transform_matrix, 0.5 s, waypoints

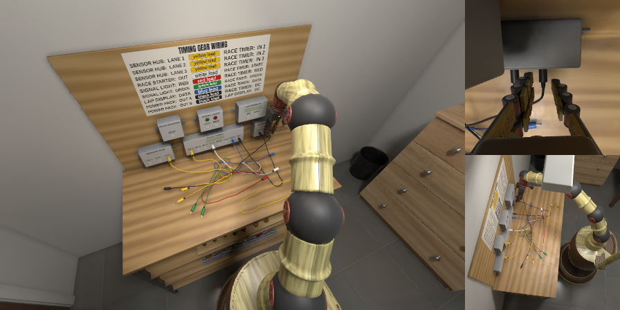R 717 -334 80, 17 1 -99, 2 -100 0, 28. Base. Head -22 48. Camera 53 158 777, 62 -25 -75, -37 -93 0
matrix: 0.985 0.017 0.170 0.717 0.016 -1.000 0.006 -0.334 0.170 -0.003 -0.985 0.080; gripper: 0.028
base: 0.000 0.000 0.000
head: -0.378 0.835

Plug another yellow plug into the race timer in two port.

matrix: 0.951 0.261 0.165 0.659 0.257 -0.965 0.046 -0.214 0.172 -0.001 -0.985 0.117
head: -0.376 0.835
